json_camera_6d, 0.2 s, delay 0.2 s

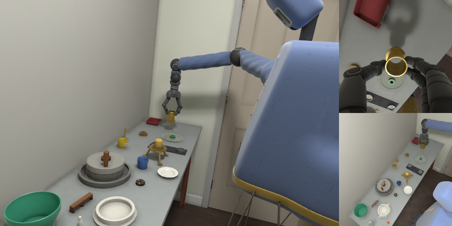R 16 -5 1752, -11 96 26, 97 6 22, 42, tips 0 -33 176, 15 32 178, -15 31 178. Base. Camera 579, 11 -96 -25
{"arm": {"position": [0.016, -0.005, 1.752], "rotation": [-0.193, -0.274, 0.942, 0.975, 0.055, 0.216], "gripper": 0.042, "thumb": [0.000, -0.033, 0.176], "index": [0.015, 0.032, 0.178], "middle": [-0.015, 0.031, 0.178]}, "base": [0.000, 0.000, 0.000]}

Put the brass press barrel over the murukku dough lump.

{"arm": {"position": [0.003, 0.002, 1.645], "rotation": [-0.592, -0.264, 0.762, 0.799, -0.065, 0.598], "gripper": 0.027, "thumb": [0.000, -0.003, 0.164], "index": [0.015, 0.007, 0.170], "middle": [-0.015, 0.006, 0.170]}, "base": [0.000, 0.000, 0.000]}
